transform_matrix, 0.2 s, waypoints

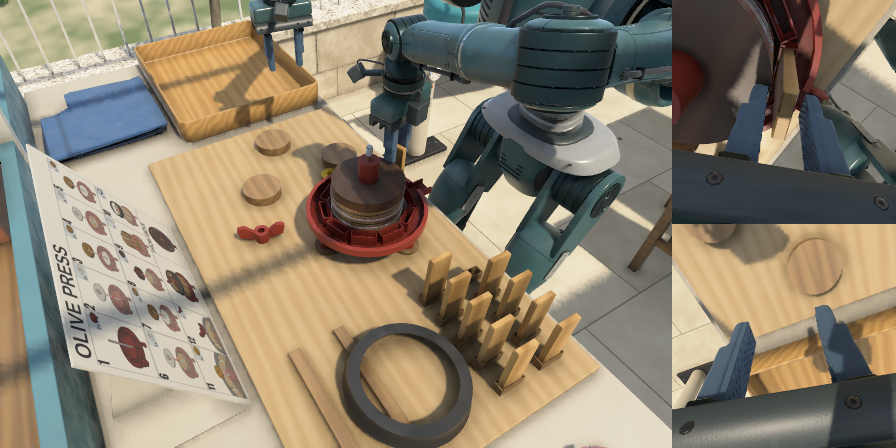R 390 -331 221, 0 0 -100, 98 -18 0, 47. L 320 -32 161, 0 0 -100, -95 -30 0, 26. Base. Camera 768 524 694, -35 -61 -71, -86 51 -1
right matrix: 0.176 0.984 0.002 0.390 0.984 -0.176 0.003 -0.331 0.003 0.001 -1.000 0.221; gripper: 0.047
left matrix: 0.297 -0.955 0.000 0.320 -0.955 -0.297 0.000 -0.032 0.000 0.000 -1.000 0.161; gripper: 0.026
base: 0.000 0.000 0.000

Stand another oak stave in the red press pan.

left matrix: 0.297 -0.955 0.000 0.320 -0.955 -0.297 -0.001 -0.032 0.001 0.001 -1.000 0.164
